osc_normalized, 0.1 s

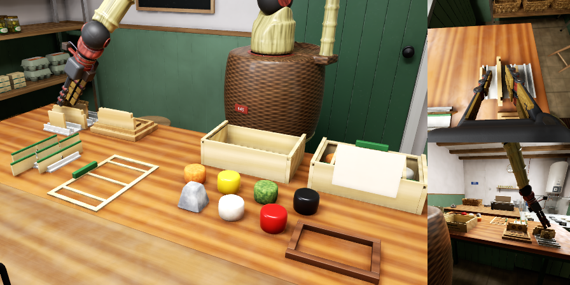R 672 -391 103, 19 -57 -80, -95 -31 0, 34. Base. Camera 1177 797 472, -66 -63 -41, -69 72 0

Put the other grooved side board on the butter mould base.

[-0.003, -0.004, -0.055, 0.000, 0.000, 0.000, 0.48, 0.000, 0.000, 0.000]
